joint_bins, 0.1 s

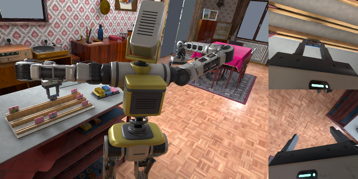R joints -11 115 19 116 -65 85 -149, 350 -356 270, 0 0 -100, 0 100 0, 110. L joints 57 91 -72 100 88 -76 46, 342 495 86, -1 0 -100, -60 80 1, 47. Torso joints 416. Base. Camera -728 207 684, 87 -21 -44, -19 -98 10

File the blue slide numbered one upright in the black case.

128 128 128 128 128 128 128 255 132 129 134 131 130 119 130 99 128 128 128 128
